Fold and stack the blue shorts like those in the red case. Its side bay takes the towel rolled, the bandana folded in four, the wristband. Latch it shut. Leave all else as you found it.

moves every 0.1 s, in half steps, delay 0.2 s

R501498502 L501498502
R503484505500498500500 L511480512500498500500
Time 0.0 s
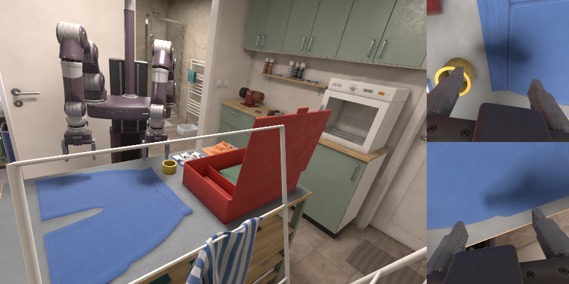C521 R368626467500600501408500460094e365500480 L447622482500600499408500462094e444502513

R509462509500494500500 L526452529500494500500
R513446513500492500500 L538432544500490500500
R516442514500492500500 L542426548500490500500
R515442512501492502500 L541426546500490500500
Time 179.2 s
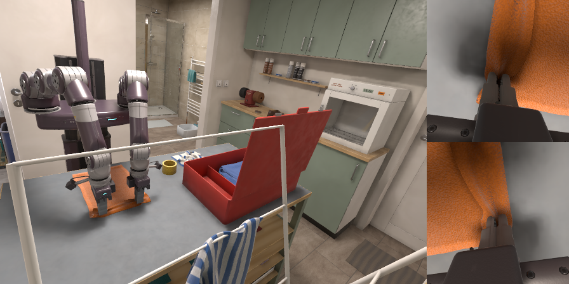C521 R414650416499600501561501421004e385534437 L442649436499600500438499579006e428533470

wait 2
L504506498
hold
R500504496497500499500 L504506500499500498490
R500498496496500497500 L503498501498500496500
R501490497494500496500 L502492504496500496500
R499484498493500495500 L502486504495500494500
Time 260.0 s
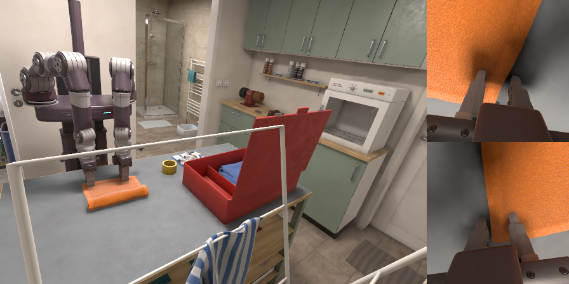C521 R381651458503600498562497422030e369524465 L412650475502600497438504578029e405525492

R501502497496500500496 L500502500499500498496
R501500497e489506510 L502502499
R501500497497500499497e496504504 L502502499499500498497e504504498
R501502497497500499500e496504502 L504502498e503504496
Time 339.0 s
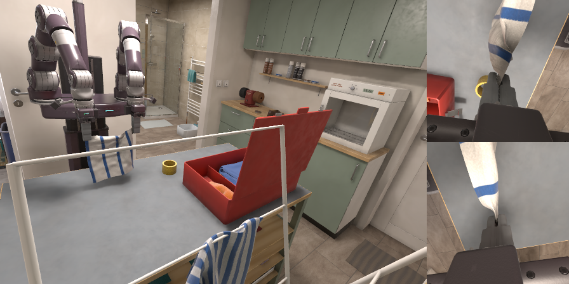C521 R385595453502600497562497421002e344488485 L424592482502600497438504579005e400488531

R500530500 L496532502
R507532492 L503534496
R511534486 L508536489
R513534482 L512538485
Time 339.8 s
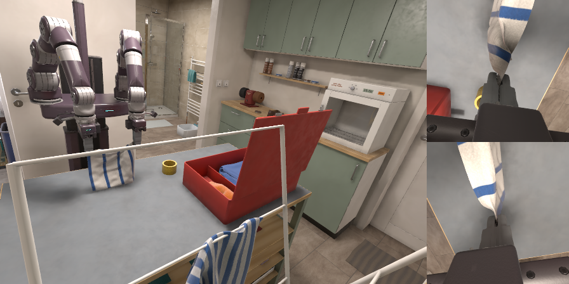C521 R388609449502600498562497421002e350497479 L426608479502600497438503579005e404497523

R521528474 L521528474
R521526471 L524526472
R523524470 L524526472
R522522473 L523524470
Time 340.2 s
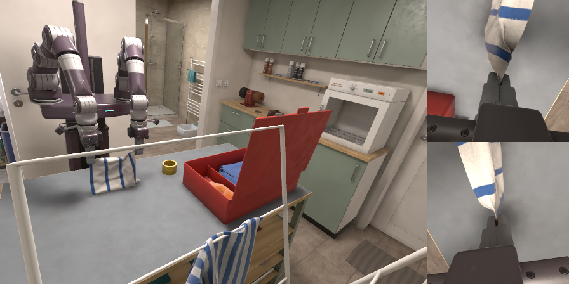C521 R392615444502600498562497421002e355504475 L431614474502600497438503579005e408504517

R522522473 L523522470
R522520473 L521522471
R521520474 L522522473
R521518474 L522520473
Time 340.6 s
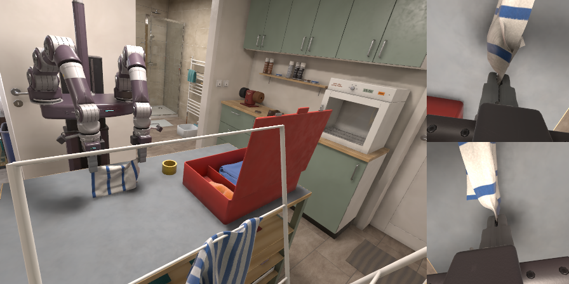C521 R397621437502600498562497421002e358512471 L436620467502600497438503579005e411512513

R521518474 L522518473
R521516474 L521518474
R520516477497500499500 L519518475
R518514478 L520516477
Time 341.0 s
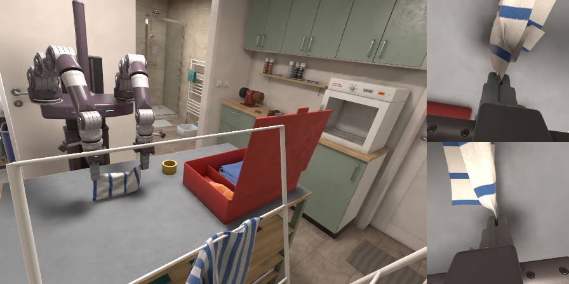C521 R402625431502600498562497421002e361521467 L441625461502600497438503579005e414521509

R518512478 L520514477499500498500
R516512478499500498500 L518512478496500497500
R517512480 L516512478
R517510480498500496500 L517510480
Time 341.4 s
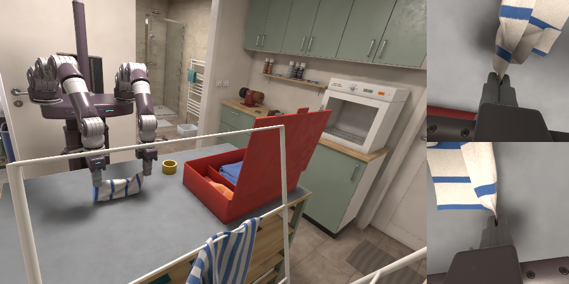C521 R406628426502600497562497421002e362528465 L445628455502600497438504579005e416529507

R514508484 L515508481
R512508485 L514508484
R511506486 L511506486
L505504493
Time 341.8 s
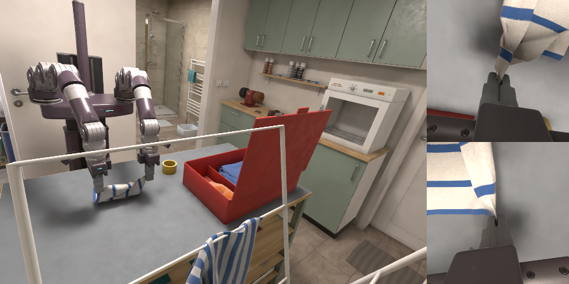C521 R410631421503600497562496421002e363536463 L449631451503600496438505579005e418537505

R500500500
R498496501497500499500 L497498504499500498500
hold
hold
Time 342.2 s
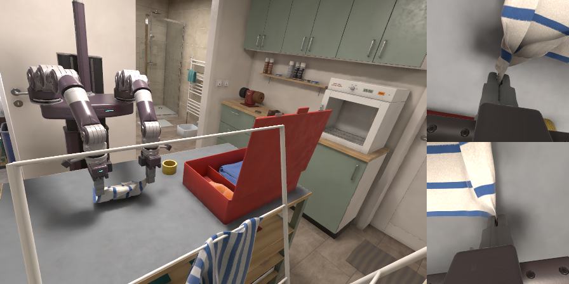C521 R411632420503600496562495421002e364540462 L450632449503600496438505579005e418541504

hold
R495490507 L496488504498500501500
R492478511499500498500 L492478511496500502500
R489468514496500497500 L489468514494500501500
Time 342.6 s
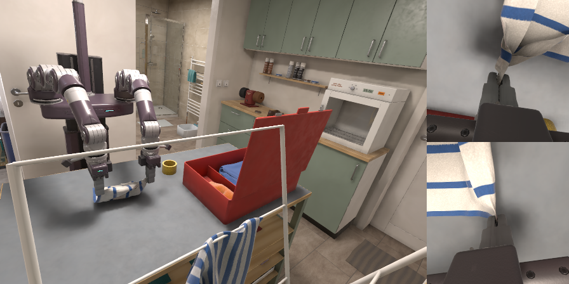C521 R411632420503600496562495421002e364539462 L450632449503600496438505579005e418541504

R488464515496500497500 L487466518492500502500
R486460516496500497500 L488462515493500504500
R488458515496500497500 L488460515493500504500
R489456514496500497500 L489458514493500504500
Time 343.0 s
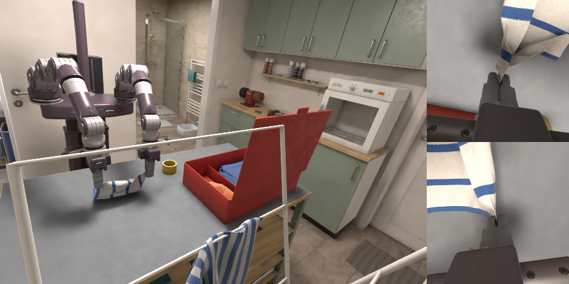C521 R409625422505600493562492422002e363530464 L448626452502600491438509578005e418531507

R489454514 L489456514493500504500
R490450512496500497500 L492452511492500502500
R491448509496500497500 L491452509493500504500
R493450508 L493454508493498504500
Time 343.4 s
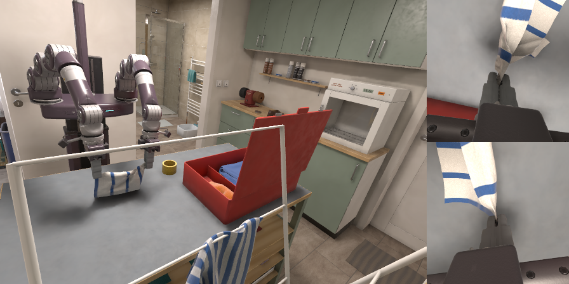C521 R407616425507599491561488422002e360519467 L446617454500599485438512578005e417520511

R495450507497500499500 L495454507493498504500
R495452507496500497500 L495456507493500504500
R495454507 L494458505493500504500
R496458504499500498500 L496462504493500504500
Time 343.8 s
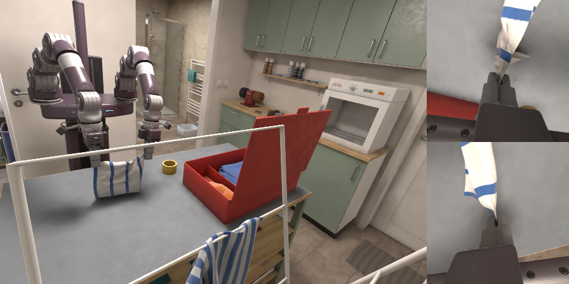C521 R406605426509599488561485422002e357511470 L445607456498598480437514576005e416512515

R496460502497500499500 L497466504495500503500
R496464502497500499500 L498468501495500503500
R497470504 L496474502
R499482503 L497484504498500501500
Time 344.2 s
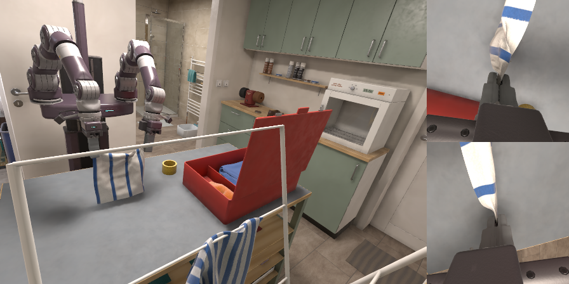C521 R405597427510599486561483423002e354504473 L445600456496597475437517576005e415506519

R498494501 L499494503
hold
hold
hold
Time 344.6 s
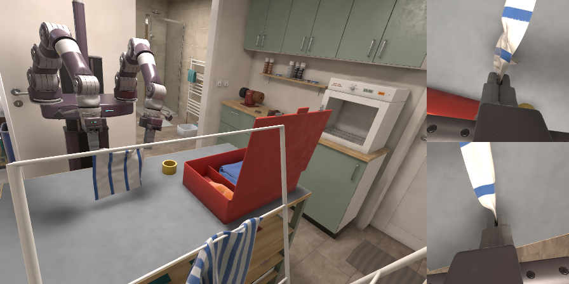C521 R405594427510599486561483423002e353502474 L445597456495596474437517575005e415504520

hold
hold
hold
hold
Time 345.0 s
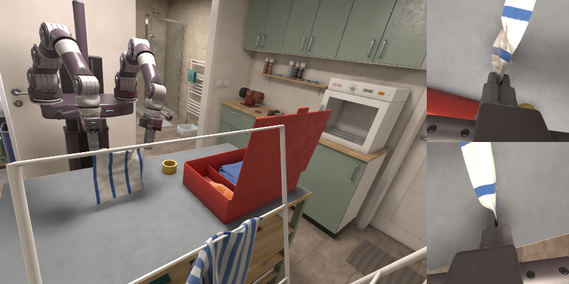C521 R405594427510599486561483423002e353502474 L445597456495596474437517575005e415504520

hold
hold
hold
hold
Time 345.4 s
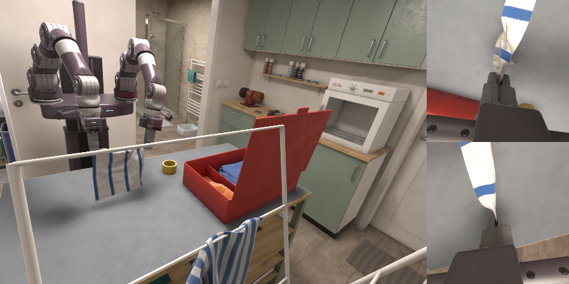C521 R405594427510599486561483423002e353502474 L445597456495596474437517575005e415504520

hold
hold
R498506501 L498508501
R498516501 L498516501
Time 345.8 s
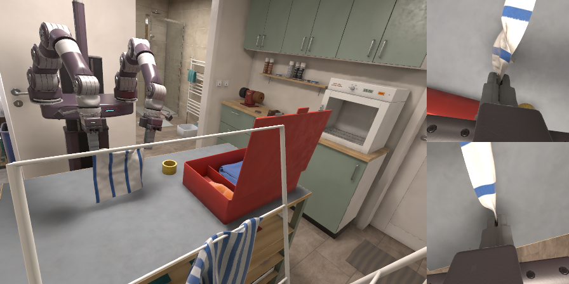C521 R405594427510599486561483423002e353502474 L445597456495596474437517575005e415504520

R498522501 L498522501
R499520503 L499522503500500500500
R497518504 L497522504501500502500
R497520504502500499500 L497520504
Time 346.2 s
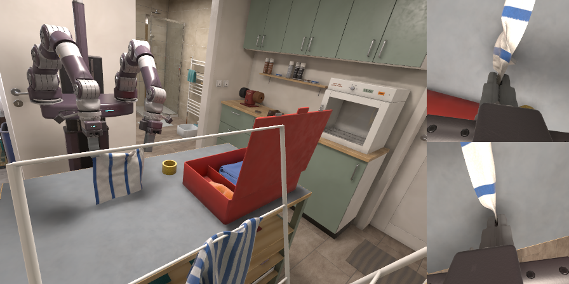C521 R405598427510599487561483423002e354504473 L445601456495596474437517576005e415506519

R496518502503500501500 L496518502
R495516503 L495516503501500502500
R486514503501500502500 L487514502
R478512505501500502500 L479512504503500501500
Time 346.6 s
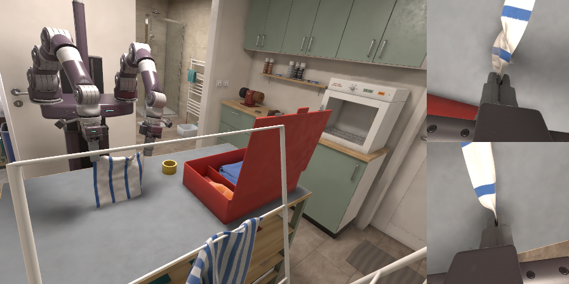C521 R405602427510599488561484422002e355506472 L444606457494597475436516576005e417509518

R470508504504500503500 L469510505503502501500
R467508505504500503500 L465508506504502503500
R469512509504500503500 L469510509504500503500
R472514512504500503500 L472512512504500503500
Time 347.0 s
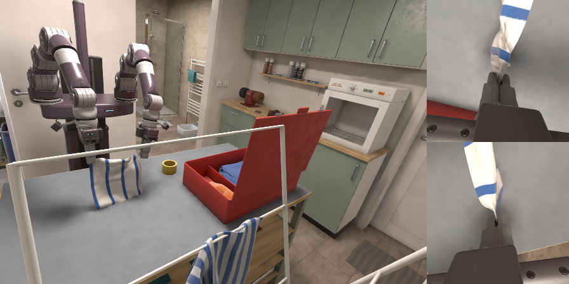C521 R400605428508599490561487422002e354506471 L439609457492597477437513576005e415509517

R473514513504500503500 L473512513504502503500
R474514515504500503500 L474512515504502503500
R473514518504500503500 L473514518504502504500
R473516518504500504500 L474514520
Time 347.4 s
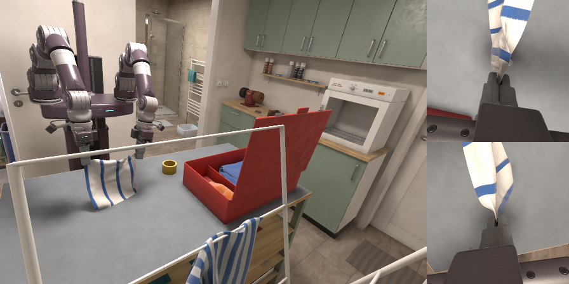C521 R395608430506599492561490422002e352505471 L434611459490597479437510577005e413509516

R474516520 L476512519504500503500
R477518521504500503500 L477512521504500503500
R479518522504500503500 L478516522504502504500
R479518522504500504500 L480516523
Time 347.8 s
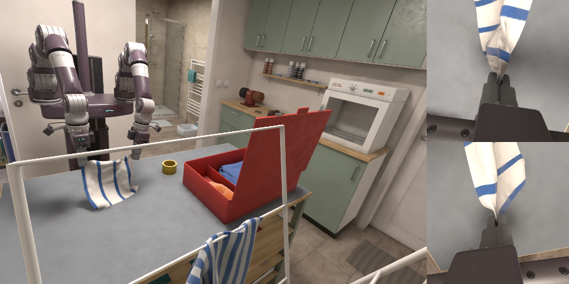C521 R389612434504600495562493422002e351505471 L429615463488598482437506578005e412509516

R482518522 L482516522504500503500
R482518522504500503500 L482516522504500503500
R482518522504500503500 L480516523504500503500
R483518520504500503500 L481514521504502503500
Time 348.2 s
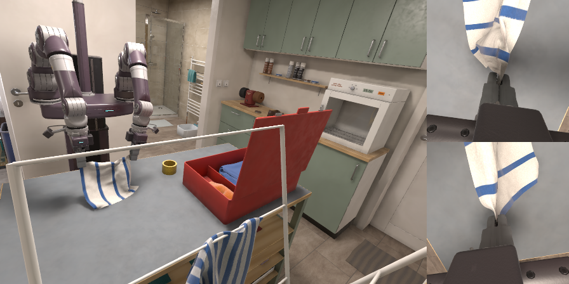C521 R386616438502600498562497422002e351505471 L425619468486598485438503578005e411509516

R482518522504500503500 L483514520505502502500
R482518522 L484516522
R483518520502500504500 L484516522503500501500
R483516520504500503500 L483514520503500501500
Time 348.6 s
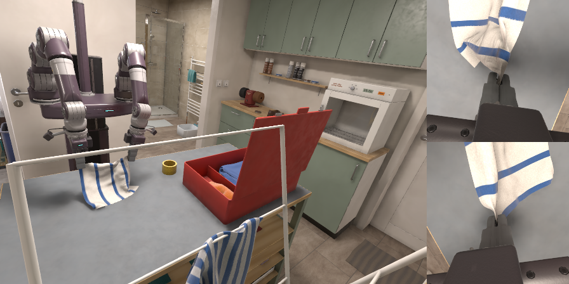C521 R382621443500600500562500421002e352507471 L421622472484598488438499579005e411510516

R485516519504500503500 L483516520504500503500
R487516518 L485514519503502501500
R487516518501500502500 L487514518503502501500
R487516518503500501500 L486514516503500501500
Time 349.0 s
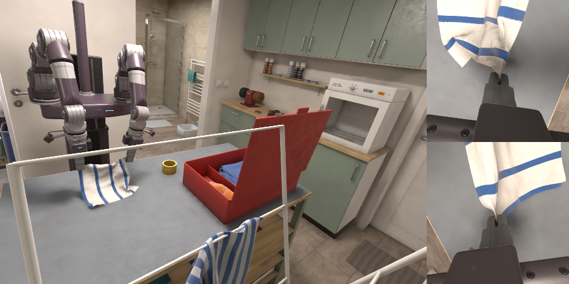C521 R379625446498600502562503421002e352508470 L418626476483598490439497579002e410511515

R486516516503500501500 L486514516504500500500
R488514515 L488512515
R489512514501500502500 L489510514503500501500
R489512514502500504500 L491510513
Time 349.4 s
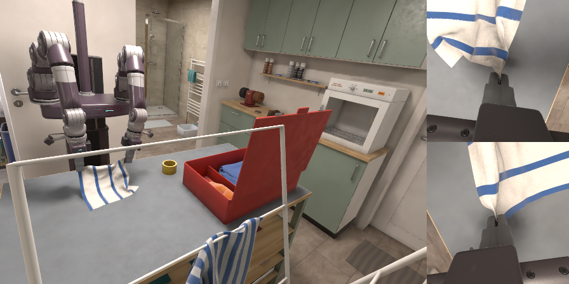C521 R376628450497600504562505422002e353509470 L415629479483598493439495579002e410512514

R488512513 L491510513503500501500
R490510512503500501500 L490510512
hold
L497500504
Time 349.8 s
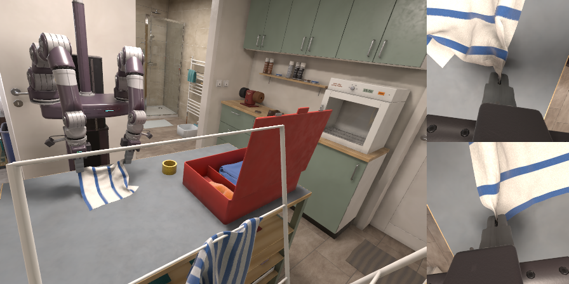C521 R374631452496600505562507422002e354511470 L414632482482598494439493579002e409514514

R498498501
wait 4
L500498500
hold
hold
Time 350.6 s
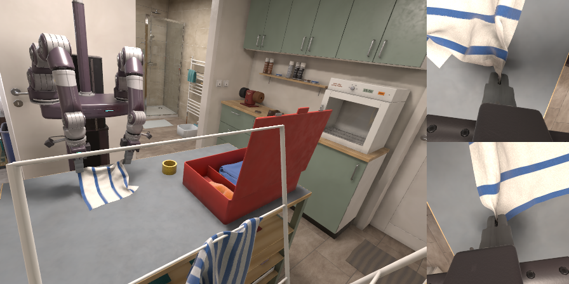C521 R374632453496600506562507422002e354511470 L413632482482598495439493579002e409514514

hold
R494506510501500502500 L493506508501502502500
R488514515504500503500 L488514515504502503500
R485522519504500503500 L483522520504500503500
R483526520504500503500 L482526522504500504500
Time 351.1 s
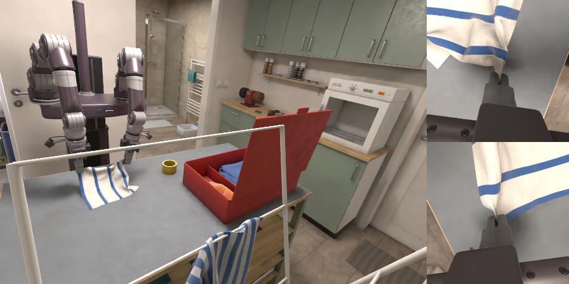C521 R373633454495600506562508422002e354512470 L413634483481598495440492580002e409514513

R482530522504500504500 L482530522506502504500
R482532522504500504500 L482532522506502504500
R485534519504500504500 L485530519504502504500
R487534518506500504500 L487528518504500504500
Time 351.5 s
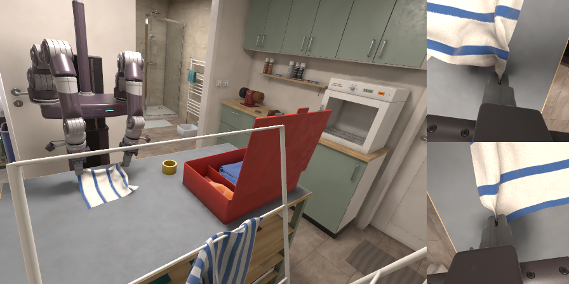C521 R370639458492599510561513422002e356516469 L409640487479598500441487579002e410519512

R488530515 L488526515504500503500
R490524512503500501528 L490522512501500502528
L495510507501500502500
R499500503501500502530 L497500504500500500524
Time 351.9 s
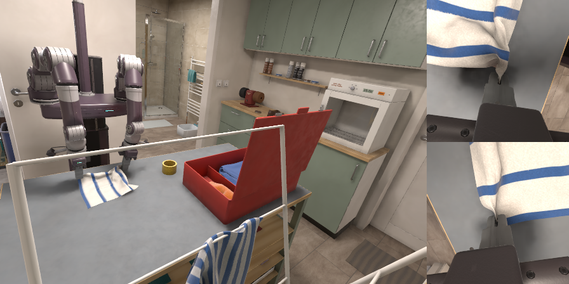C521 R367646461490599513561517423002e358522467 L407646490476597503441484579003e410524510

L498494501500500500500
R498492501 L499492503
R500484500497500499500 L504484503501498497500
R503474496496500497500 L506476504501496493500
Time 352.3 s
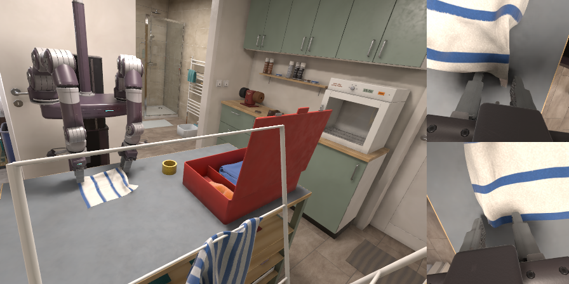C521 R367647462489598514561518423040e358524467 L406646491476597503441483579040e410525510

R504470496496500497500 L508470503500494491500
R507468492496500497503 L511468504500492491500
R508470489496500497500 L513470503501492493500
R511472486496500496500 L513474500501490493500
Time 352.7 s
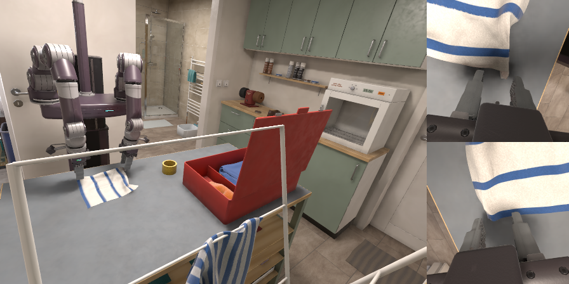C521 R368642460490599512561515422040e357519468 L408641491480598502438486577040e409521511

R514476484 L516478496503486492500
R519480479496498497500 L518482491503484492500
R522482473496496496500 L520484486503482492500
R525482470 L524484481503480492500
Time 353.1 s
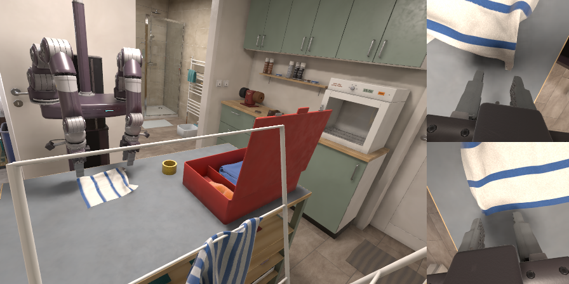C521 R371636457493599509562512422043e355515469 L411636490486599502430489571040e408515513

R528482466496498497500 L526484476503480492500
R531484464496496496500 L528486470501480493500
R533488463496496496500 L529488468501478493500
R535490462496498496500 L529490468503478492500
